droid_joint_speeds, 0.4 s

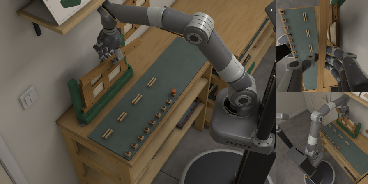R joints -12 28 -21 73 -18 91 -10, 686 -17 325, 8 -2 -100, 90 -42 8, 14, tips 0 -21 176, 30 16 178, 0 16 178, -30 16 178. Torso joints 778. Base. Camera 113 1133 1505, 24 -62 -75, -95 -31 -5

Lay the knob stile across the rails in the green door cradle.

[0.18, 0.34, 0.09, -0.54, -0.06, 0.23, -0.46, 1.00, 0.000, 0.000, 0.000, 0.000, 0.000, 0.000, 0.000, 0.000, 0.000, 0.000, 0.000, 0.000, 0.000, 0.000, 0.000, 0.000]
